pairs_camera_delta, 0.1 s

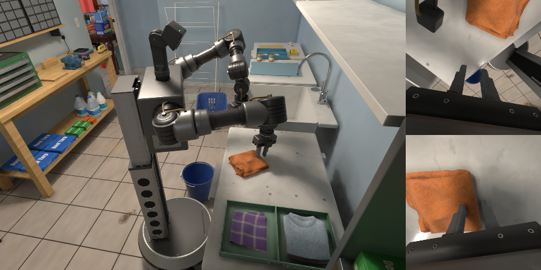R 303 102 1245, -5 83 55, 92 -18 35, 31. L 200 -69 1276, 5 81 58, -92 26 -29, 28. Base. Camera 1713, -4 -81 -58

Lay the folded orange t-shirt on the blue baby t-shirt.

R: position x=+0 y=+3 z=+2 | L: position x=+0 y=+0 z=+0 | base forward=+0 left=+0 turn_left=+0.0
